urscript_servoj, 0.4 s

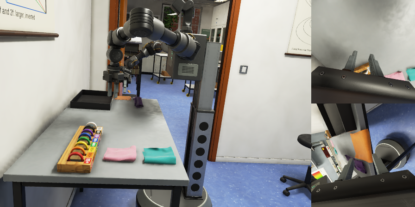R joints 81 69 -120 86 -31 50 -64, 432 -402 55, -1 81 -59, 1 -59 -81, 51. L joints 113 46 -122 119 -69 7 29, 460 327 167, 0 0 -100, -76 65 0, 33. Torso joints 799. Base. Camera 337 1621 464, -8 -97 -25, -99 6 9
servoj([1.4146, 1.2088, -2.0899, 1.4973, -0.5383, 0.8791, -1.1155]) # right
rq_move(136) # right
servoj([1.9768, 0.8004, -2.1342, 2.0707, -1.2057, 0.1199, 0.5104]) # left
rq_move(178) # left
set_torso([0.799])
set_base([0.000, 0.000, 0.0000])

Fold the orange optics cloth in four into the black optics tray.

servoj([1.0974, 1.1070, -1.9390, 1.2021, -0.2764, 1.2534, -1.0634]) # right
rq_move(130) # right
